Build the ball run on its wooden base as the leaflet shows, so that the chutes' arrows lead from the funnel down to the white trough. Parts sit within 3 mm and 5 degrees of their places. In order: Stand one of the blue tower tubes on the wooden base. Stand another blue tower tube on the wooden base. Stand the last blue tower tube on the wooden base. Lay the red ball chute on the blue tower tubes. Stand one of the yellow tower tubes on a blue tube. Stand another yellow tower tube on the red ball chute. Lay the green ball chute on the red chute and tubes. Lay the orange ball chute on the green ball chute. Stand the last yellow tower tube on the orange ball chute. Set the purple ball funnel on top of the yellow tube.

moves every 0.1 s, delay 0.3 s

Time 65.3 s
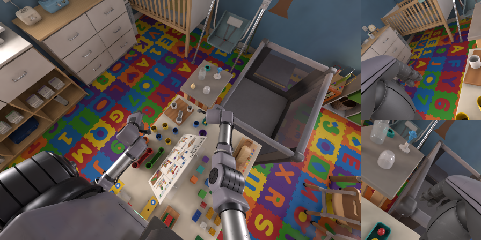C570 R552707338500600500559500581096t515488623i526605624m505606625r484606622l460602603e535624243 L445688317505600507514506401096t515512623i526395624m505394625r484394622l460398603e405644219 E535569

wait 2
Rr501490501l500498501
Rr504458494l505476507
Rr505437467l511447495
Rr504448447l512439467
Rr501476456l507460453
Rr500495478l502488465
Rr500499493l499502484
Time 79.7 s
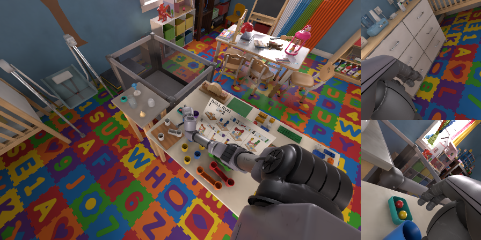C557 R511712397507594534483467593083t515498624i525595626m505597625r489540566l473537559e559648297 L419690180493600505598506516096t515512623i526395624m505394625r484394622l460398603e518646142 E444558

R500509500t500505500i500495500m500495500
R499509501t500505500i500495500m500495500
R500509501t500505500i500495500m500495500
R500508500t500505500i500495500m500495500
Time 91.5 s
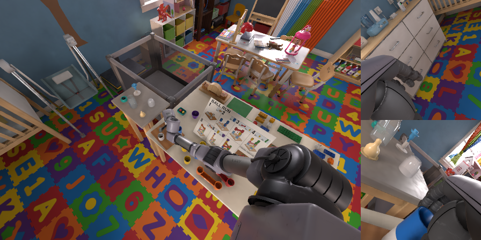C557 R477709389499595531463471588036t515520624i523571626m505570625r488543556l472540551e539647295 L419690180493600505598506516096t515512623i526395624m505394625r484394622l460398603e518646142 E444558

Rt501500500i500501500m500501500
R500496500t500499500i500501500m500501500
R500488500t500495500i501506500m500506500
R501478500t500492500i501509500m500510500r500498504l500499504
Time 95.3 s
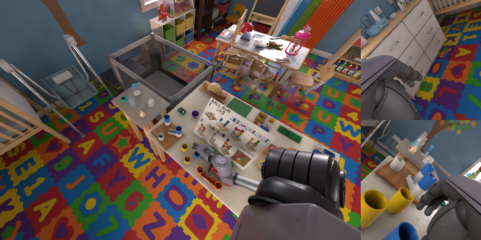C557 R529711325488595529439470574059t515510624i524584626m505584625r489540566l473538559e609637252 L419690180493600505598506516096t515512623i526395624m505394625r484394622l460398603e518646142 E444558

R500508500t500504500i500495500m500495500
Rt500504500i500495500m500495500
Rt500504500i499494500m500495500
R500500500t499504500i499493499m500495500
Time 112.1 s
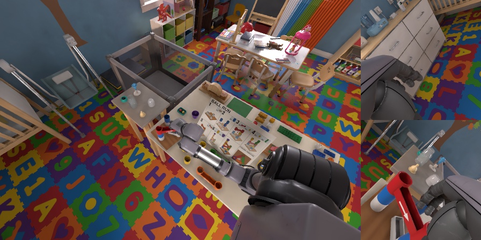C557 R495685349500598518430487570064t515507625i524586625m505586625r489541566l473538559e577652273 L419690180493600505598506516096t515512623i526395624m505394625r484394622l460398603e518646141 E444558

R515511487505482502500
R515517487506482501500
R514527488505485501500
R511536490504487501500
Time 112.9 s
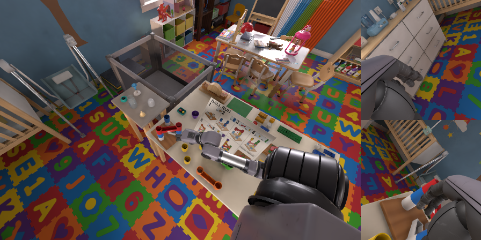C557 R508698338483594528405476522064t515507625i524586625m505586625r489541566l473538559e602641273 L419690180493600505598506516096t515512623i526395624m505394625r484394622l460398603e518646141 E444558

hold
hold
R500510499t500502500i500498500m500498500
R500521499t500505500i500495500m500495500
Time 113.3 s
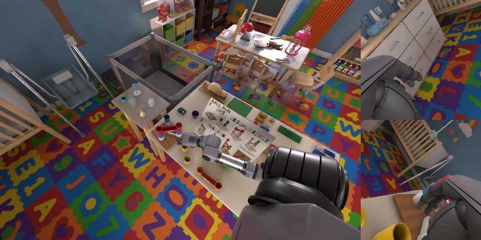C557 R509706337482594529405476518064t515507625i524586625m505586625r489541566l473538559e600643271 L419690180493600505598506516096t515512623i526395624m505394625r484394622l460398603e518646142 E444558

R500525499
R500522500t500504500i500495500m500495500
R500519500t500504500i500495500m500495500
R500515500t500504500i500495500m500495500
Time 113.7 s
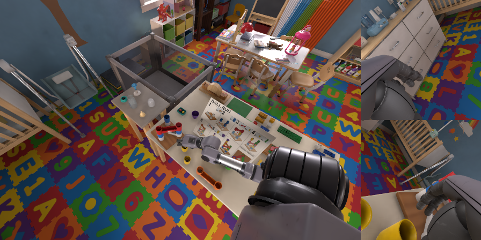C557 R509711337482594529405476518060t515509625i524584625m505584625r489541566l473538559e598644270 L419690180493600505598506516096t515512623i526395624m505394625r484394622l460398603e518646142 E444558

R500509500t500504500i500495500m500495500
Rt500504500i500495500m500495500
Rt500504500i500495500m500495500
Rt500504500i500495500m500495500
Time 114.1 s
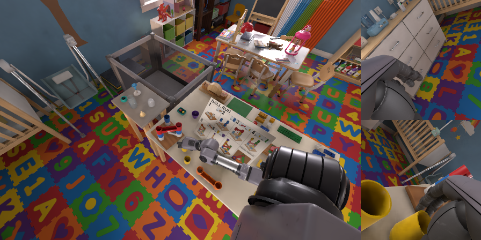C557 R508719337482594529405476518049t515514625i523578625m505578625r489541566l473538559e594646269 L419690180493600505598506516096t515512623i526395624m505394625r484394622l460398603e518646142 E444558

Rt500504500i500495500m500495500
Rt499500500i500499500m500495500
Rt500505499i500499499m500499499
Rt501511498i500496499m500497498r500500498l500500498
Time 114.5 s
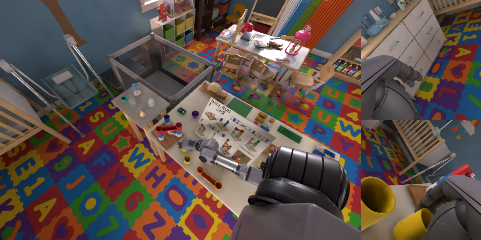C557 R508720337482594529405476518040t515518625i523573625m505573625r489541566l473538559e594647269 L419690180493600505598506516096t515512623i526395624m505394625r484394622l460398603e518646142 E444558

R500498500t501517497i500494499m500495498r500500497
R499486500t501515497i499493499m500494498l500500497
R497474501t501515497i499492498m500493498r500500497
R489464502m500492498r500500497l500500498
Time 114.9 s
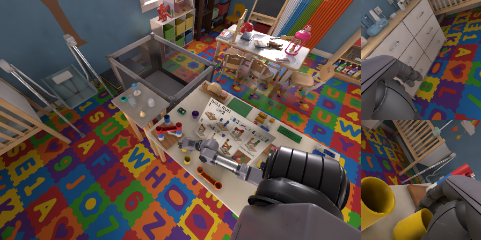C557 R508720337482594529405476518037t515519624i523571625m505571625r489541565l473538559e594647269 L419690180493600505598506516096t515512623i526395624m505394625r484394622l460398603e518646142 E444558

R480459504l500500498
R475457505i499492499r500500497l500500498
R473457505
R473458506m500493498r500501497l500501498
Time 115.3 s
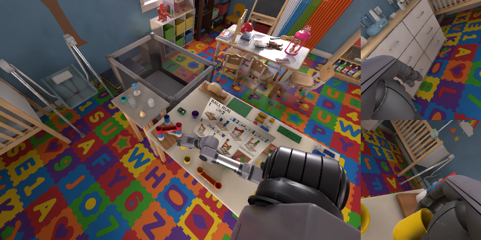C557 R505708337482594529405476518035t515520624i523571625m505570625r489541561l473538556e596645270 L419690180493600505598506516096t515512623i526395624m505394625r484394622l460398603e518646141 E444558

R472458509
R472461515
R473465523r500501498l500501498
R476476533
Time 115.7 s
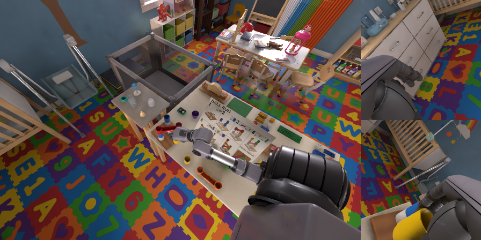C557 R494689340482594529405476518035t515520624i523571625m505570625r488541558l473539553e591647273 L419690180493600505598506516096t515512623i526395624m505394625r484394622l460398603e518646142 E444558

R480486541
R485496547
R489504549
R493510549501501500500
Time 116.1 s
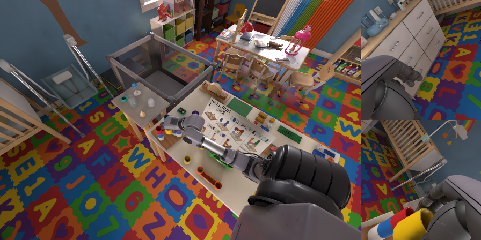C557 R483677352482594529405476518035t515520624i523571625m505570625r488542556l472540551e580649285 L419690180493600505598506516096t515512623i526395624m505394625r484394622l460398603e518646142 E444558

R494512549
R495513544
R495514540
R497518528
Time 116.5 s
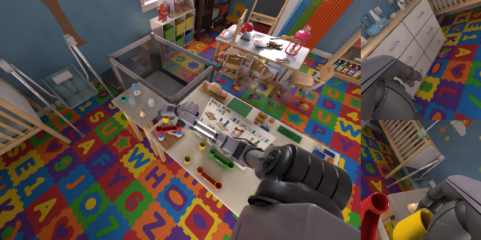C557 R479678370482594529405476519035t515520624i523571625m505570625r488542555l472540551e571645300 L419690180493600505598506516096t515512623i526395624m505394625r484394622l460398603e518646141 E444558

R499521515500500499500
R500515505
hold
hold
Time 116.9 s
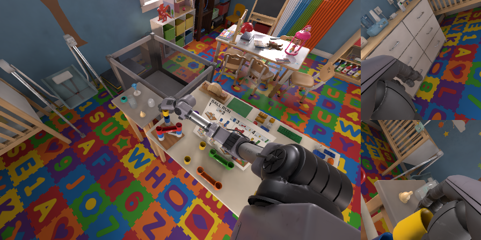C557 R477685388482594529405476519035t515520624i523571625m505570625r488542555l472540551e562642309 L419690180493600505598506516096t515512623i526395624m505394625r484394622l460398603e518646141 E444558

hold
R500507500499500500500
R501513502497500499500
R501515502
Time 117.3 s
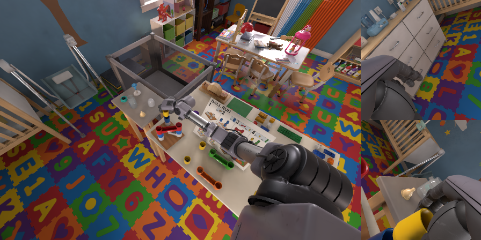C557 R477688388483594529405477519035t515520624i523571625m505570625r488542555l472540551e560642310 L419690180493600505598506516096t515512623i526395624m505394625r484394622l460398603e518646142 E444558

R500513501499500500500
R500511499
R500510499
R500506500
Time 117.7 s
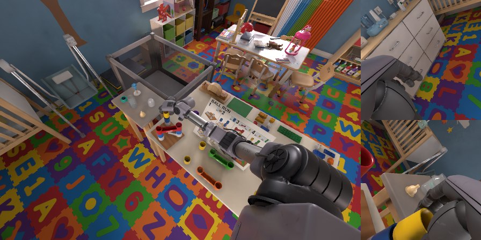C557 R477693389484595526404478519035t515520624i523571625m505570625r488542555l472540551e558641310 L419690180493600505598506516096t515512623i526395624m505394625r484394622l460398603e518646141 E444558

hold
hold
hold
R500500500t501507499i500496499m500497499
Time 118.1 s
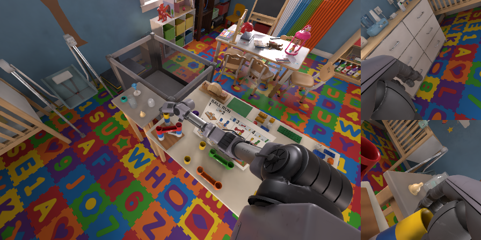C557 R477696389483595526404478519035t515520624i523571625m505570625r488542555l472540551e556642310 L419690180493600505598506516096t515512623i526395624m505394625r484394622l460398603e518646142 E444558

Rt500499500i500499500m500499500
Ri500501500m500501500
R500499500i500501500
Rt500500499i500502500m500501500
R500496500t500499500m500501500
R500488500t500495500i500505500m500506500r500500501
R500479500t500493500i501509500m500510500r500498505l500499504
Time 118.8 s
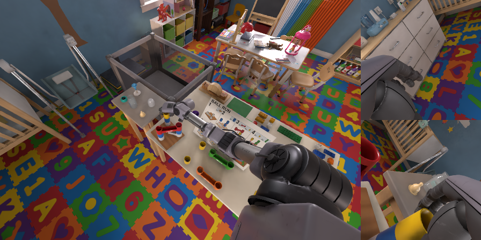C557 R477696389483595526404478519039t515518624i523572626m505571625r488542555l472540551e556642310 L419690180493600505598506516096t515512623i526395624m505394625r484394622l460398603e518646142 E444558

R501467500t500491500i501511500m500512500r500499505l501498505
R501458498t500492500i501509500m500510500r500499505l501498506
R506457488t500496500r500499506l500499505
R511464476499499500500
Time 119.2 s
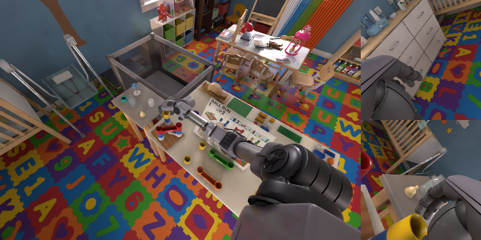C557 R477689389483595526404478519051t515513624i523579626m505579625r488541558l473539553e558641310 L419690180493600505598506516096t515512623i526395624m505394625r484394622l460398603e518646142 E444558

R517484464499498500500
R521502458500497500500r500500502l500500501
R523515454500497500500r500500501
R522519455
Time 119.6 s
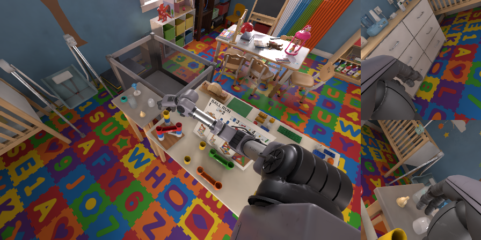C557 R480673382483595526404478519064t515507624i524586626m505586625r489540565l473538559e568640311 L419690180493600505598506516096t515512623i526395624m505394625r484394622l460398603e518646141 E444558

R521520455499498500500
R521520455499497500500
R522520456500497500500
R522519456500497500500
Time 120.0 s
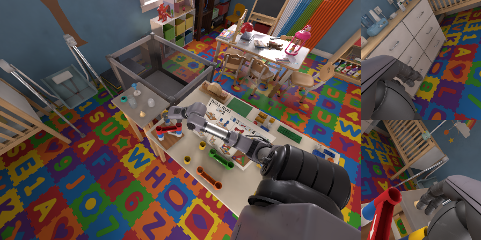C557 R489678365483595526404478516064t515507624i524586626m505586625r489540566l473538559e585641301 L419690180493600505598506516096t515512623i526395624m505394625r484394622l460398603e518646141 E444558

R522519456500497500500
R522520455
R522520456499498500500
R521519456499497500500
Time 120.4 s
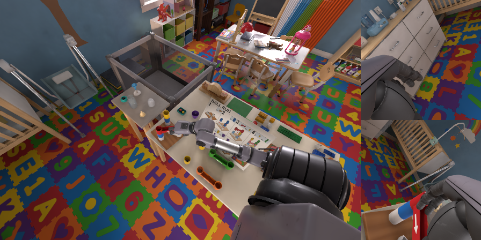C557 R498686346482595525403478512064t515507624i524586626m505586625r489540566l473538559e597641287 L419690180493600505598506516096t515512623i526395624m505394625r484394622l460398603e518646142 E444558

R520521460500497500500
R517524465
R511526477500499500500
R505526489
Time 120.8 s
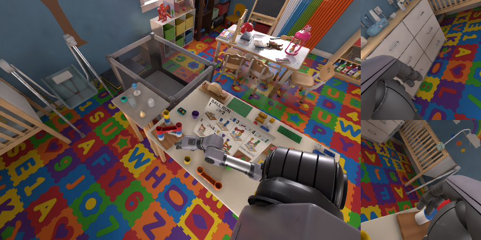C557 R508695324481595525403478508064t515507624i524586626m505586625r489540566l473538559e605640269 L419690180493600505598506516096t515512623i526395624m505394625r484394622l460398603e518646142 E444558

R501515498
R500505500
hold
hold
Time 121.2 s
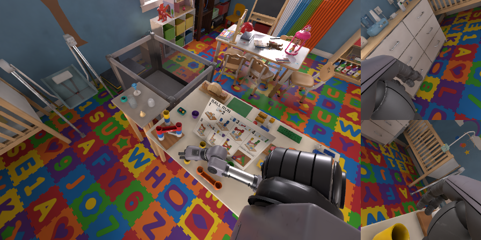C557 R512706316480595525403478507064t515507624i524586626m505586625r489540566l473538559e605640256 L419690180493600505598506516096t515512623i526395624m505394625r484394622l460398603e518646142 E444558

R500511500t500503500i500499500m500498500
R500521500t500506500i500496500m500495500
R500525499
R500523500t500505500i500496500m500495500
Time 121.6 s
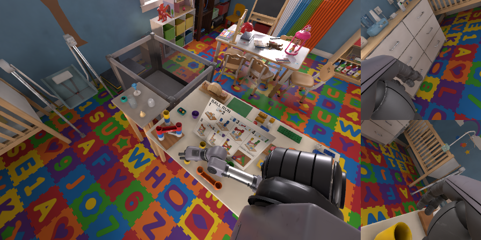C557 R512706316480595525403478507064t515507624i524586626m505586625r489540566l473538559e605640256 L419690180493600505598506516096t515512623i526395624m505394625r484394622l460398603e518646142 E444558

R500519500t500504500i500495500m500495500
R500515500t500504500i500495500m500495500
R501509500t500504500i500495500m500495500
Rt500504500i500495500m500495500
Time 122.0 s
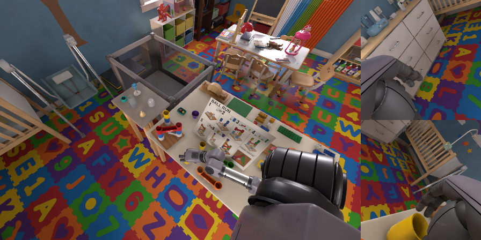C557 R512716316480595525403478507054t515513624i524582626m505582625r489540566l473538559e601642256 L419690180493600505598506516096t515512623i526395624m505394625r484394622l460398603e518646142 E444558

Rt500504500i499495500m500495500
Ri499494500m500495500
Rt500504500i499494500m500495500
Rt500499500i500497500m500500499
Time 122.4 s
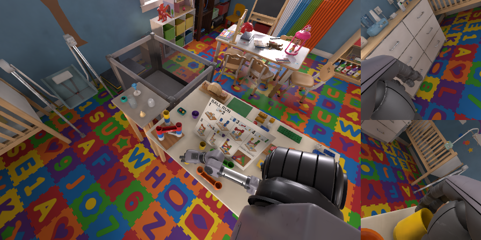C557 R512720316480595525403478507042t515518624i523575626m505574625r489540566l473538559e600643256 L419690180493600505598506516096t515512623i526395624m505394625r484394622l460398603e518646142 E444558

Rt501505499i500498499m500498499
Rt501511498i500496498m500496498r500500497l500500498
R500498500i500496499
R499486500r500500497l500500497
R499472500i500495500r500500497
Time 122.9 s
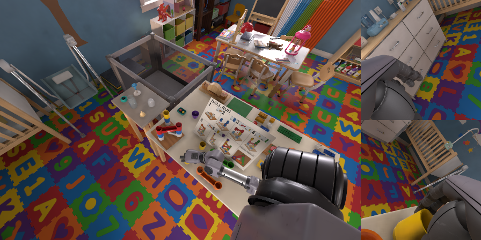C557 R512720316480595525403478507039t515518624i523571626m505572625r489540566l473538559e600643256 L419690180493600505598506516096t515512623i526395624m505394625r484394622l460398603e518646142 E444558

R500459502m500495499r500500497l500500498
R499453506l500500498
R496453515500501500500t500511499r500500497l500500498
R492456525500503500500t500512498i500494498m500495499l500500498
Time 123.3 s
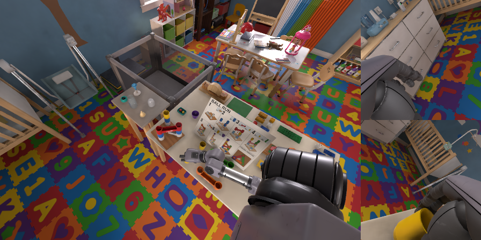C557 R512714316480595525403478507037t515520624i523571625m505571625r489540562l473538557e602642256 L419690180493600505598506516096t515512623i526395624m505394625r484394622l460398603e518646141 E444558

R489463535500504500500t501514498m500494499r500501497l500501498
R487470541500504500500i500493498l500501498
R487474545500505500500t501512498i500494499m500495499l500501498
R487476546501505500500t501509499i500495500m500496499r500501499
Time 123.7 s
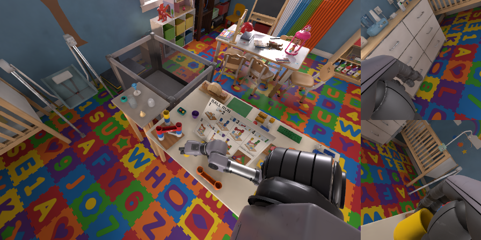C557 R510694322481595525403478509037t515520624i523571626m505571625r489540559l473538554e609638265 L419690180493600505598506516096t515512623i526395624m505394625r484394622l460398603e518646141 E444558

R487477545501505500500t501510498i500495499l500501499
R487478545501505500500r500501499
R487479543501505500500r500501499l500501499
R488482539501504500500l500501499
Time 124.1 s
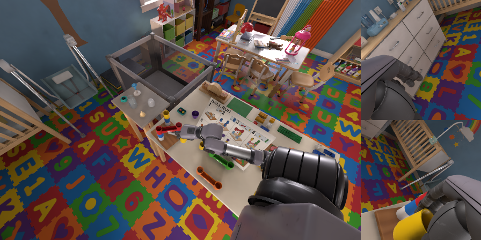C557 R505682340483595526404479515036t515520624i523571625m505571625r488541557l473539552e608635286 L419690180493600505598506516096t515512623i526395624m505394625r484394622l460398603e518646141 E444558

R491495529500503500500
R495507518500502500500
R498508508t501511498m500495498
R499503502t501510499m500496499
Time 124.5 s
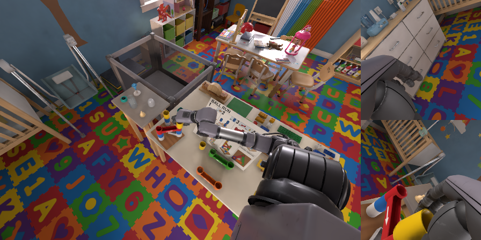C557 R500673359485595528405479522037t515520624i523571625m505571625r488542556l472540551e601631302 L419690180493600505598506516096t515512623i526395624m505394625r484394622l460398603e518646141 E444558

hold
hold
R500507500500500498500
R500513500500500497500
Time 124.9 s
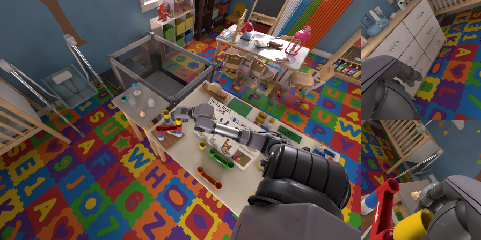C557 R499675364485595527405479524036t515520624i523571625m505571625r488543556l472540551e597634303 L419690180493600505598506516096t515512623i526395624m505394625r484394622l460398603e518646142 E444558

R500515500
R500513500500500499500
R500512500
R500510500
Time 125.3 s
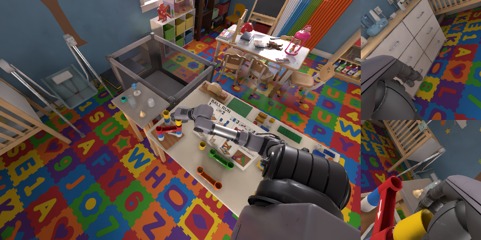C557 R499678364488595528405481523037t515520625i523571625m505571625r488543556l472540551e595636301 L419690180493600505598506516096t515512623i526395624m505394625r484394622l460398603e518646142 E444558

hold
hold
hold
hold
